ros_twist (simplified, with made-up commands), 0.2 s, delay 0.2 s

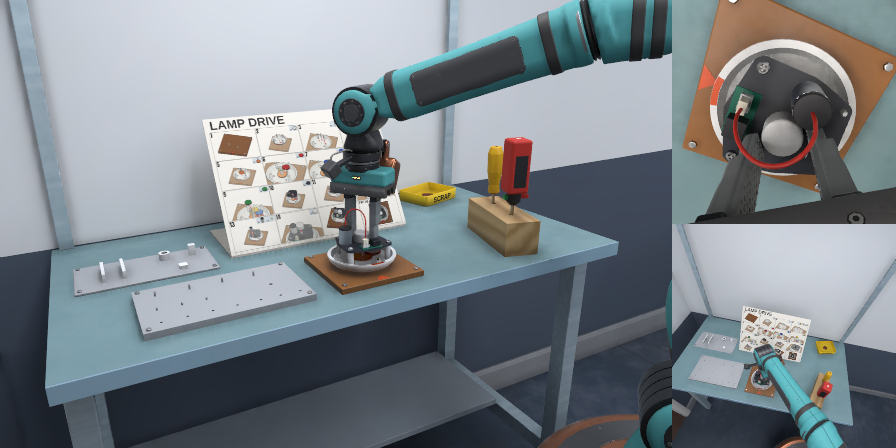R 615 -84 77, 0 0 -100, 98 -20 0, 35. Base. Camera 369 840 410, 29 -90 -32, -95 -30 -3

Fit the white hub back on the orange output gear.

twist: {linear: {x: 0.000, y: 0.000, z: 0.008}, angular: {x: 0.00, y: 0.00, z: 0.00}}
gripper: {position: 0.035}
cmd_vel: {linear: {x: 0.000, y: 0.000}, angular: {z: 0.00}}
